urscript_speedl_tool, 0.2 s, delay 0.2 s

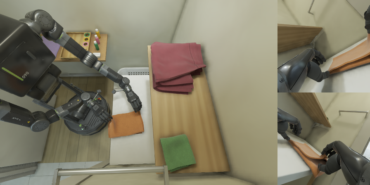R -187 938 197, 61 63 -48, 45 -78 -44, 34, tips 15 22 124, 21 71 126, 4 72 126, -13 71 122, -27 74 109. L -2 937 256, 36 63 -69, -29 77 56, 34, tips 15 -22 124, 21 -71 125, 4 -71 125, -13 -72 122, -28 -73 109. Base. Camera 987, 2 92 39, 100 -3 0

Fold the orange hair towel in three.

speedl(in_tool([0.000, 0.000, 0.000, 0.00, 0.00, 0.00]), a=5) # right
rq_move(163) # right
set_thumb([0.000, 0.000, 0.000]) # right
set_index([0.000, 0.000, 0.000]) # right
set_middle([0.000, 0.000, 0.000]) # right
set_ring([0.000, 0.000, 0.000]) # right
set_little([0.000, 0.000, 0.000]) # right
speedl(in_tool([0.021, -0.063, -0.045, -0.18, 0.05, 0.08]), a=5) # left
rq_move(165) # left
set_thumb([0.000, 0.000, 0.000]) # left
set_index([0.000, 0.000, 0.000]) # left
set_middle([0.000, 0.000, 0.000]) # left
set_ring([0.000, 0.000, 0.000]) # left
set_little([0.000, 0.000, 0.000]) # left
set_base([0.000, 0.000, 0.00])
